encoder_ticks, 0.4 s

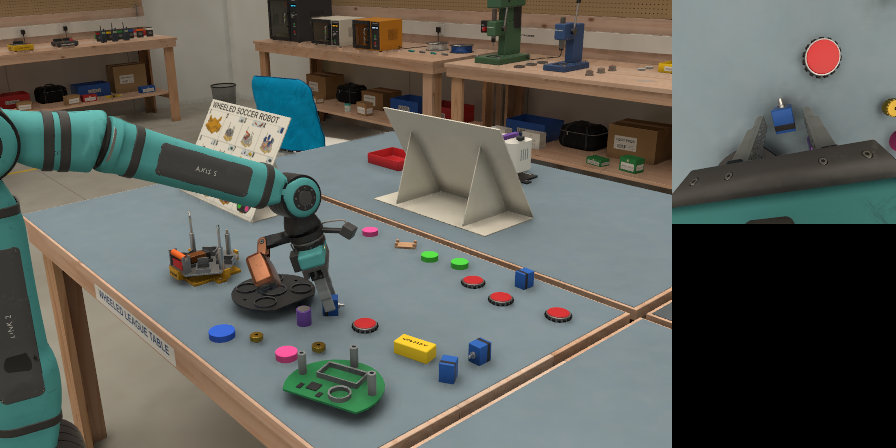R joints 5 -6 120 -9 53 -145, 615 -80 34, 21 -15 -97, -58 -82 0, 50. Base. Camera -100 -1189 670, 52 78 -34, 82 -57 -4
2108,1985,3412,1941,2646,395,50,0,0,2048

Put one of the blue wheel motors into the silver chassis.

2108,1986,3412,1941,2646,394,3,0,0,2048
